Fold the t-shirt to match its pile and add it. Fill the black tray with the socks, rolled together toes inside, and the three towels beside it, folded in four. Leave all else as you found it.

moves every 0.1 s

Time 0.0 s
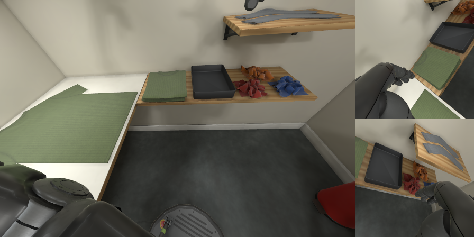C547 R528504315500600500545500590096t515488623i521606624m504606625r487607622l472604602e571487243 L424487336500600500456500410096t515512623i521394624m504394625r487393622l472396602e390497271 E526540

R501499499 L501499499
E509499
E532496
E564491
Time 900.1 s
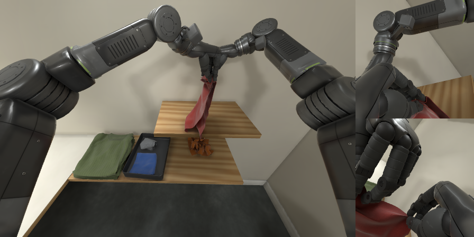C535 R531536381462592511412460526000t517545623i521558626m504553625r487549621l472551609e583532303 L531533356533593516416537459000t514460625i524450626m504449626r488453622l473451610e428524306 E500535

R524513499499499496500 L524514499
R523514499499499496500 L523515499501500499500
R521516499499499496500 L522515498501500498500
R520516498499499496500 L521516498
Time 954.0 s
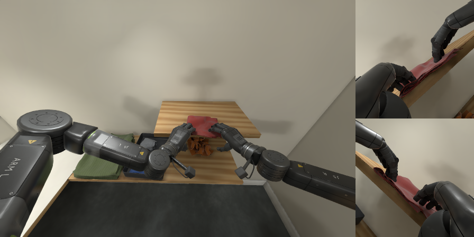C535 R542599346466571561465430562078t515501624i521594625m504595625r487593621l473594607e630572257 L512599347535571561464570439078t515499624i521405625m504406625r488407622l473406607e412553309 E500535

R499501494m500497500 L499501494
R498501493 L499501492i500505500m500503500
R498501493i501496501m500495500 L499501492m500504500
R499501493 L499501492i499505500
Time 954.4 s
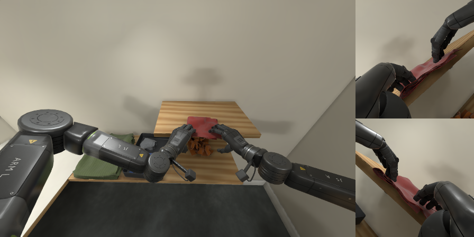C535 R542599344466571561465430562078t515501624i521594625m504595625r487593621l473594607e631572255 L512599345535571561464570438078t515499624i521406625m504406625r488407622l473406607e412553309 E500535

R499501495m500495500 Li499505500m500504500
R499501497i500496500m500494500 Li500505500m500504500
Ri500496500 Li500505501m500504500
Ri500496500 Li500505501m500505500
Ri500496500m500494500
Li500506501
hold
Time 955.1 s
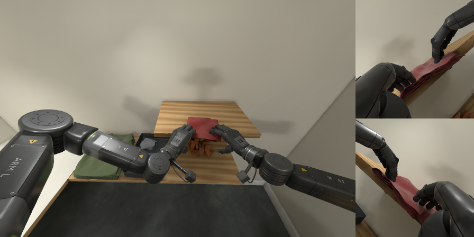C535 R542599344466571561465430562077t515501624i521592625m504593625r487593621l473594607e631571255 L512599344535571561464570439076t515499624i521407625m504407625r488407622l473406607e413553309 E500535

R499501499t500505500i500493500m500499500r500495500l500498501 L499501499t500494500i500503500m500506500r500504500l500510502
R498499499 L500499500i500501500
R498498500m500500501r500495500l500497501 L500498501r500504500l500509501
R498498500t500504500i500499501r500495500l500496501 L500498501t500495500r500504500l500506500
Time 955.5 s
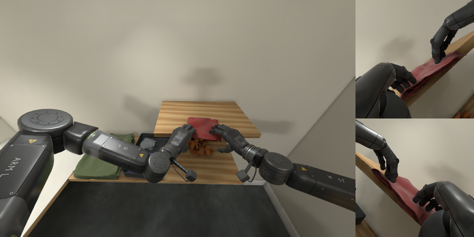C535 R542598344466572561465430562071t515506624i521589625m504593625r487588621l473591608e631571255 L512599345535572560464570438069t515493624i520408625m504410625r488411622l473417609e413553309 E500535

R498498501t500504500r500495500l500496501 L500498501t500495500m500505500r500504500l500505500
R497498501t500504500r500495500l500494501 L500497501500500500500t500495500m500505500r500505500l500505500
R497497501t500504500i500501500r500495500l500494500 L500497501t500495500m501505500r500505500l500505500
R497497501t500504500r500495500 L500497501t500496500m501505500r500505500l500505500
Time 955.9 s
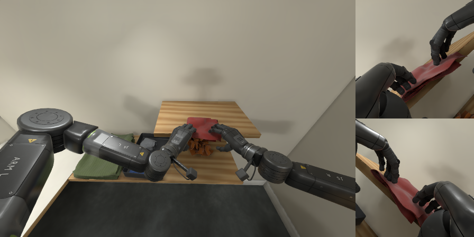C535 R541598344466572561465430563067t515510624i521591626m504593626r487583621l473583609e631571256 L513598345535572560464570438061t515487624i520408625m504414625r488417622l473423609e413552309 E500535

R498497501t500504500r500495500l500496500 L500497501t500496500m500505500r500505500l500505500
R498497501501500500500t500504500r500495500l500495500 L501497500t500496500m500505500r500505500l500505500
R498496500t500503500m500500499r500495500l500495500 L501497500m500505500r500505500l500505500
R497496500t500503500r500495500l500496500 L500497500t500497500m500505500r500505500l500505500
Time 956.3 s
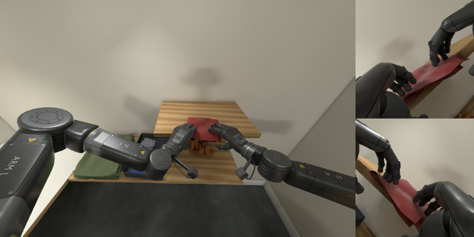C535 R541597345466571561465430562063t515514624i521591626m504593625r487578622l473578609e630571256 L513597346535572560464570438054t515483624i520408625m504419625r488422622l472429609e413552309 E500535

R497496500t500503500r500495500l500495500 L500496500t500497500m500505500r500505500l500505500
R497497501t500503500r500495500l500495500 L500497500501500499500t500497500m500505500r500505500l500505500
R498496501t500503500r500495500l500495500 L500497501t500497500m500505500r500506500l500505500
R498496500t500503500r500495500l500495500 L500497501t500497500m500505500r500506500l500505500
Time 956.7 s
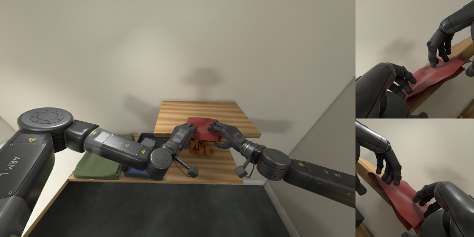C535 R540596346466571561465430562059t515518625i521591626m504593625r487572622l473572609e630571257 L514596346536571561464571439049t515480624i520408625m504424625r488428622l472436609e413552309 E500535

R497496500t500503500r500495500l500495500 L500496500t500497500m500505500r500506500l500505500
R497497500t500503500r500495500l500495500 L500496500t500497500m500505500r500506499l500505500
R497497501t500503500r500495500l500495500 L500497500t500497500m500505500r500506499l500505500e502496500
R498497500501500501500t500503500r500495500l500495500 L500497501t500496500m500505500r500506500l500505500e502495501
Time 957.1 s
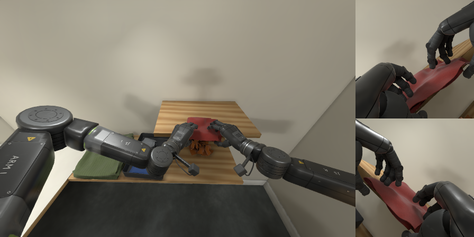C535 R540595346466571561465430562056t515521625i521591626m504593625r487567622l472567609e630571258 L514595347536571561464571439043t515477624i520408625m504429625r488434622l472441609e414551309 E500535

R497496500t500503500r500494500l500495500 L500497500m500505500r500505500l500505500
R498496500t500504500r500494500l500495500 L500496500t500496500m500505500r500505500l501505500
R497497501r500494500l500495500 L500497501t500496500m500505500r500506500l501505500
R497496501t500504500r500494500l500495500 L500496501t499496500m500505500r500505500l500505500
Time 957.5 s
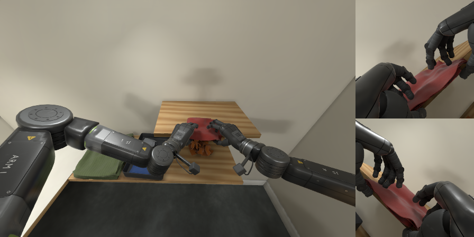C535 R539594347465570562466429561053t515524625i521591626m504593625r487561622l472561609e630571258 L515594347536571561464571439036t516472624i520408625m504434625r487439622l473447609e414550309 E500535

R497495501t500504500r500494500l500495500 L500495501501500500500t499496500m500505500r500506500l500504500
R498495500t500504500r500494499l500495500 L500495500t500496500m500506500r500506500
R498496500t499504500r501493499l500494500 L500495500t500496500m500506500r500506500
R498496500t499504500r501494500l500494500 Lt500496500m500506500r500506499
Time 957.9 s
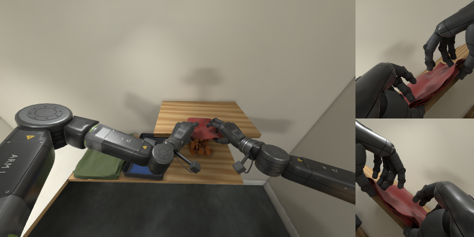C535 R539593347465570562466429561048t515529625i521591626m504593625r487553622l472553609e629571259 L515592348536570561464571440027t515467624i520408625m504442626r487447622l472451609e415549309 E500535

R498496500t500504500r500495500l501495500 L499498499t500496500m500506500r500506499
Rt500504500r500495500 L499498498t500496500m500506499
R499497498t500504500 L499498498t500495500m500507499r500503500
Rt500504500 Lt500495500m500507499
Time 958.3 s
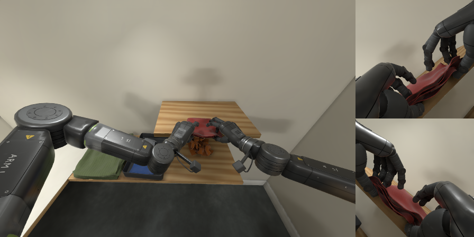C535 R539592348465570562465429561044t515533625i521591626m504593625r487549622l473549609e629570260 L516592348536570562464571440022t515464625i520408625m503446626r487452622l472451609e415549309 E500535

Rt500504500 Lt500495500m501507499
Rt500505500 Lt500494499m501502498
Rt500505500 Lt500492499m501502498
Rt500505500 Lt500492499
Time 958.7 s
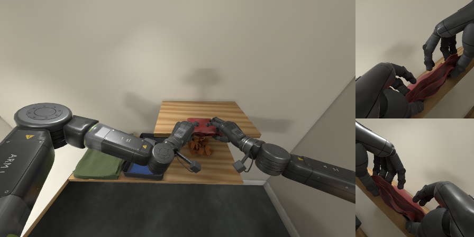C535 R539592347465570562465429561038t515539625i521591626m504593625r487548622l473549609e629570260 L516592348536570562464571440018t515460625i520408625m504445627r487452622l472451609e415549309 E500535

Rt500505500
Rt500507500 Li501501500r500499500l500499500
Lt500491496i500506500m500506497r500483499l500483500
Rt500505499 L499500499500500499500t501483492i500510500m501508496l500482500
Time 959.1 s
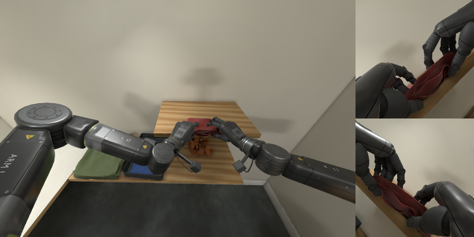C535 R539592348465570562465429561032t515545625i521591626m504593625r487548622l473549609e629570260 L516592348536570562464571440014t516457625i521412625m503445627r487444622l472443610e415549309 E500535

Rt501509496i500494500m500495500r499527501l496522502 Lt502477489i500512500m501510495
Rt501516493i500489500m500492500r500536499l500537500 Lt501480491
Rt502520491i500486500m500491500r501531499 L498498499t500483493i500505500m501512495r500500501l500499500
Rm500494500r501514498l503517497 Li500503500l500501500
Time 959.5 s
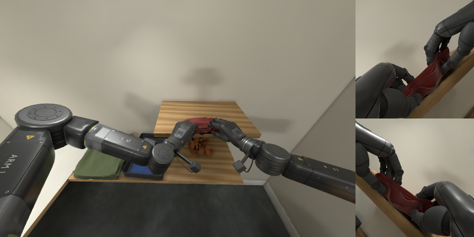C535 R539592347465571562466429562009t516559619i521581626m504586625r487580622l471581611e629570259 L516592348536570562464571440000t519447621i521421625m504444627r487435621l472433609e415549309 E500535

Rt501508497i500494500m500496500r500502499 Lm501513495
Ri499495499m500496500r500498500l500498500 Lt498487495i500503500m501514495r500502500l500502500
Ri499493499m500495500r500496500l500496500
Rm500496499r500496500 Lt498486494i500503500m501514494
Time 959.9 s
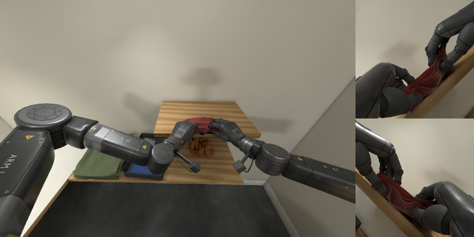C535 R539592347465570562466429561000t517564618i521579626m504581625r487581622l472583609e629570259 L515592348536570562464571440000t520446622i521423625m504444628r487437622l472435609e414549309 E500535

Ri500492499l500497500 Lt498485494m501515494r500502500l500502500
Rm500497499r500498500 Lt498485493i500505499r500503500l500503500
Ll500503500
Lm501515493r500502500
Rt500504498
Rt500505497 Lt498484492i500504500
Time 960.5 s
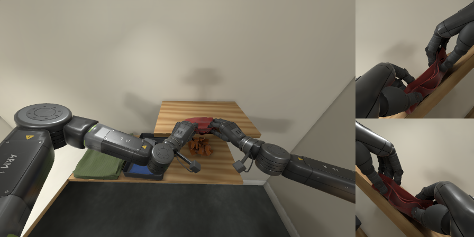C535 R539592348465570562466429561000t517564618i521578626m504580625r487578622l472580609e629570260 L515592348536570562464571440000t520446622i521424625m503445629r487441622l472439609e414549309 E500535

Ri500492499 L499499499m502515493l500501500
R499498498 Li500505499
Lr500501500
hold
R499498499
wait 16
R499496499 L498495499
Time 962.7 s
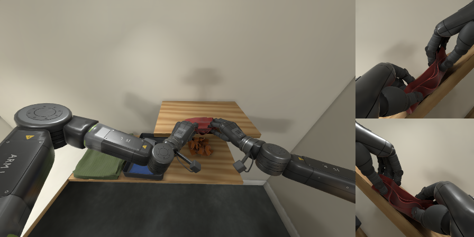C535 R539591347465570562466429561000t517564618i521578626m504580625r487578622l472580609e630570259 L516592348536570562464571440000t521446622i521425625m505445629r487442622l472440609e415549309 E500535

R500493499 L498491499
R500490499499500499500 L497486499499500501500e498486497
R501488499498500498500 L497483499497500502500e498481497
R501486498496500498500 L496481499496500502500e497477495
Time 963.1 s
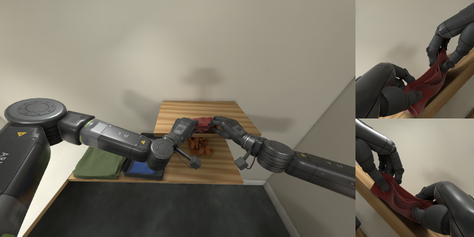C535 R539588347466572561465430562000t517564618i521578626m504579625r487578622l472580609e630568260 L515587348535572560463570438000t522443621i521424625m505449627r487442622l472440609e414544308 E500535

R502485498495500497500 L497480500495500502500
R501487498495500497500 L497484501494500503500
R501488498496500497500 L497485501495499503500
R501491497496500497500 L497488501496499502500
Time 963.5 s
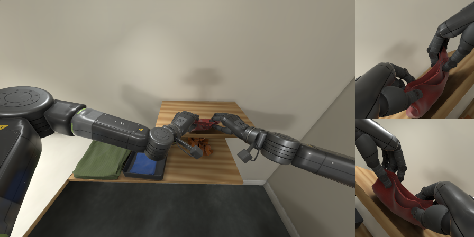C535 R540584347468577556462436567000t517564618i522579626m504579624r487578622l472580609e630563260 L515582348532577555461563434000t523442621i521423625m505451626r487442622l472440609e413536306 E500535

R501493497 L497491500
R501496498
L496497500500500500500
hold
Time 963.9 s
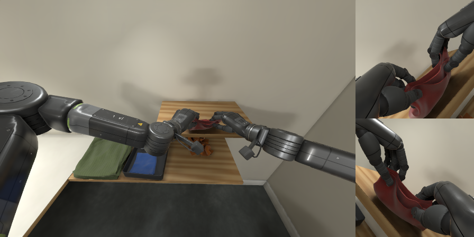C535 R540582346469578554461438568000t517564618i522579626m504579624r487578622l472580609e630561260 L515580348532579553460562432000t523441620i521423625m505452626r487442622l472440609e413534306 E500535

L497498501500499500500
hold
hold
L497498499
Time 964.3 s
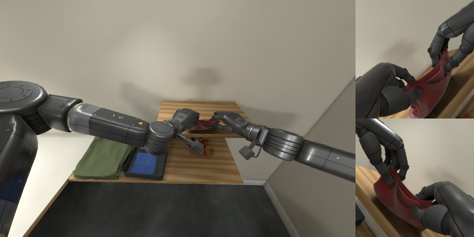C535 R540582346469578554461438568000t517564618i522579626m504579624r487578622l472580609e630561260 L515580348531579553460561432000t523441620i521423625m505452626r487442622l472440609e413534306 E500535

R499494498499500499500 L496493498499499500500
R496486496 L493485497498499501500
R491477494498501499500 L490474496497499502500e493474487
R485470492497501498500e495484513 L485467494495499503500e489467481
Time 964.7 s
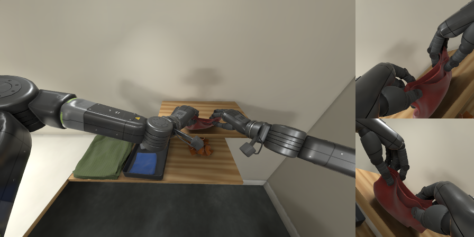C535 R538578345470580553460439569000t517564618i522579626m504579624r487578622l472580609e630559262 L513575347530581550459559430000t523441620i521423625m505452626r487442622l472440609e412529303 E500535

R480469490496501498500 L480466492494499503500e485467477
R476472488497501498500 L476470491494499503500
R472477487 L472475490495499503500
R468479487498500499500 L467478489495500503500
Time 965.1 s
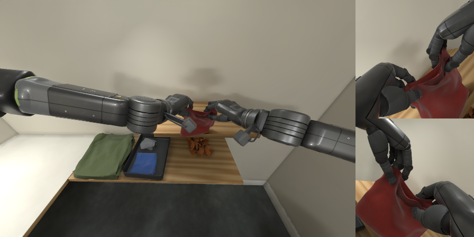C535 R530567341472582550460443572000t517564618i521579626m504579624r487578622l472580609e626553270 L505564344526586544457551426000t523441620i521423625m505452626r487442622l472440609e405518294 E500535

R464482487498500499500 L462481488495500503500
R461485487 L460485488494500503500e468490467
R460491489499500499500 L459490490495499503500
R461497491e469487533 L460495492496499503500
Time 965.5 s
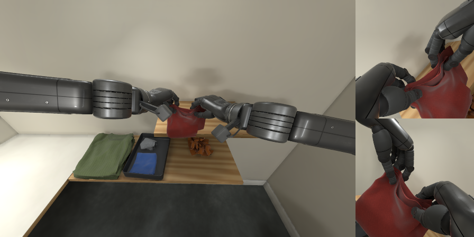C535 R515562337473584548459445573000t517564618i521579626m504579624r487578622l472580609e616548284 L491558340522590538455544422000t523441620i521423625m505452626r487442622l472440609e393515282 E500535

R463502493 L461502494496500503500
R463508494 L462507495497500502500
R463513494 L462513495497500502500
R462517495 L462516495e473520476
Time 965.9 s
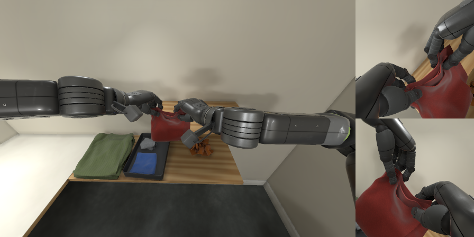C535 R502564335473584547459446573000t517564618i521579626m504579624r487578622l472580609e603546297 L478560338520592534454540421000t523441620i521423625m505453626r487442622l472440609e381520273 E500535

R464520496 L463519496497500501500
R466521496 L464520497497499502500
R469523496e464509518 L467522498
R472523498e468511515 L471522498498500502500
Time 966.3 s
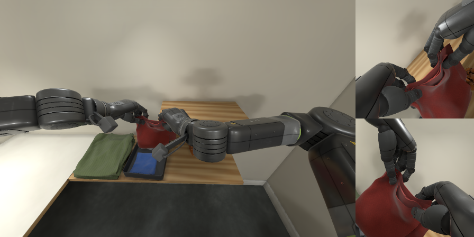C535 R486573334473584547459446573000t517564618i521579626m504579624r487578622l472580609e588550306 L462570337518593531453536419000t523441620i521423625m505453625r487442622l472440609e372530264 E500535

R474525499501500500500e470515513 L473523499
R476527499e472520511 L475525499
R477530499502500501500e474522508 L476528499
R478533499e475525507 L477531499e488529484
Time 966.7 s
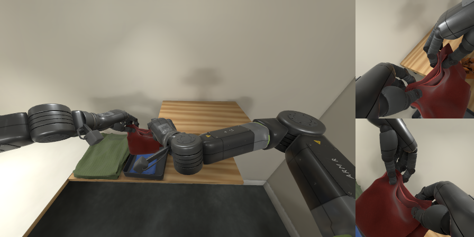C535 R477582334473584548459445573000t517564618i521579626m504579624r487578622l472580609e577557310 L452578336517594529453534419000t523441620i521423625m505453625r487442622l472440609e367539257 E500535

R479534499502500501500e477525505 L478532499
R481536499502500501500e479527503 L480535499
R484537499502500502500e482527500 L483535499
R486537499 L485535499
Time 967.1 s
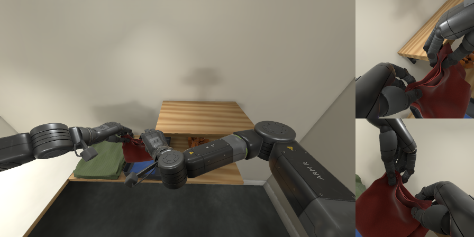C535 R468596334472582550460443571000t517564618i521579626m504579624r487578622l472580609e568567312 L444592336517594529453534419000t523441620i521423625m505453625r487442622l472440609e364548252 E500535

R488537499502500501500 L487534500
R489538500502500501500e487527496 L488535500501499499500e497517493
R491538501503500502500e489525495 L489535501502499499500e498517495
R492539502503500502500e490525494 L490536502
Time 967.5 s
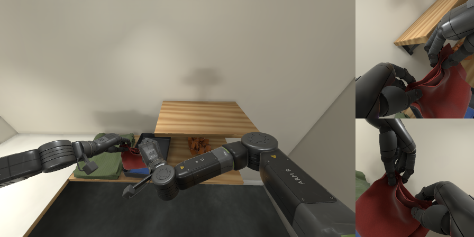C535 R462612334471580553461440570000t517564618i521579626m504579624r487578622l472580609e563577311 L437609337518594531453535419000t523441620i521423625m505453625r487442622l472440609e363554249 E500535

R494537502503499502500 L492534503502500500500
R496533503 L495530503
R498527502502500501500 L497525502501500499500
R500521501e495514495 L498518502
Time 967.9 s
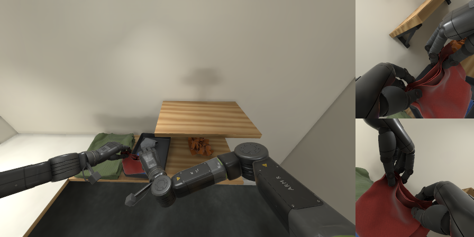C535 R459625336469578555462437568000t517564618i521579626m504579624r487578622l472580609e560586308 L435622338518593532453537420000t523441620i521423625m505453625r487442622l472440609e363558251 E500535

R501513500e497507497 L499511501
R502506500e499502499
hold
hold
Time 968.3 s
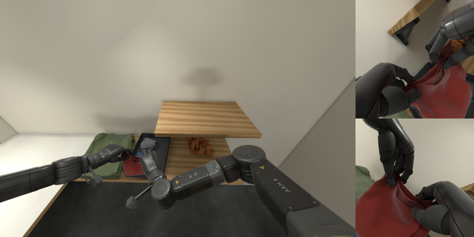C535 R459629336469577555462436567000t517564618i521579626m504579624r487578622l472580609e560588308 L434625339519593532453537420000t523441620i521423625m505453625r487442622l472440609e364559252 E500535

hold
hold
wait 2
R503503504501500500500 L501500504
R503506510 L502503510501500500500
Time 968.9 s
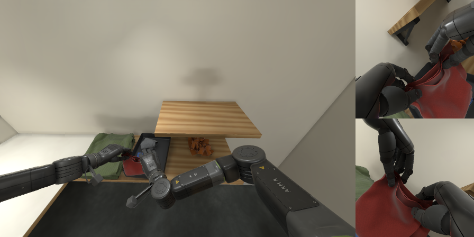C535 R459629337469577556462436567000t517564618i521579626m504579624r487578622l472580609e560588308 L434625340519593532453537420000t523441620i521423625m505453625r487442622l472440609e364559253 E500535

R503509517 L503505517501501500500
R503510522e501500500 L503507521
R504511524501500501500e501500500 L503508523500502500500
R504511524 L502508523
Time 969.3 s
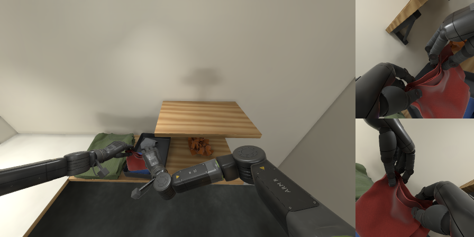C535 R460633346468576557463435566000t517564618i521578626m504579624r487578622l472580609e560588307 L435629348520593532452538421000t523441620i521423625m505453625r487442622l472440609e366560260 E500535

R503510523 L502507523
R502508523501499500500 L502506523501501500500
R502508523e496501500 L501507523
R502508524501500501500e495500500 L501506523501501500500
